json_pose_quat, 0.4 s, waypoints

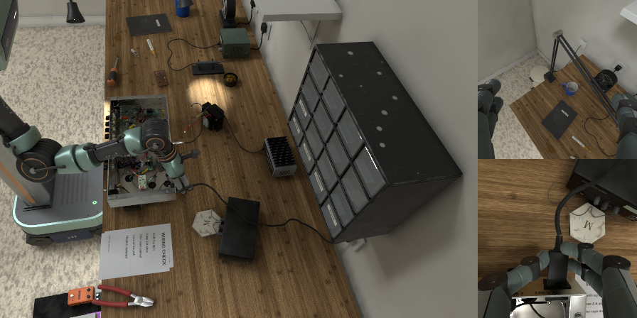R 577 -435 127, 31 -15 -94, 9 -98 19, 13, tips 0 -16 144, 12 12 145, -12 16 146. L 430 604 623, 51 52 -69, 74 -68 3, 126, tips 0 75 145, 12 -74 147, -12 -74 147. Camera 536 -969 1056, 20 54 -82, 97 -21 11
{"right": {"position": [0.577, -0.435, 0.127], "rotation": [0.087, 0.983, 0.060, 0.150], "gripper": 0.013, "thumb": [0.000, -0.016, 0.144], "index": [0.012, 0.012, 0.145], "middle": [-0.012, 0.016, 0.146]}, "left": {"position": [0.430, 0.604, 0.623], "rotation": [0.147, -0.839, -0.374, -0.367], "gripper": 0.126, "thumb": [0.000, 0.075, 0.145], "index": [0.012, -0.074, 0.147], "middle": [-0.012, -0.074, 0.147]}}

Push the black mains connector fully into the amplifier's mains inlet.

{"right": {"position": [0.571, -0.434, 0.126], "rotation": [0.086, 0.984, 0.060, 0.145], "gripper": 0.000, "thumb": [0.000, 0.016, 0.126], "index": [0.012, -0.008, 0.136], "middle": [-0.012, -0.020, 0.124]}, "left": {"position": [0.429, 0.604, 0.624], "rotation": [0.147, -0.838, -0.374, -0.369]}}
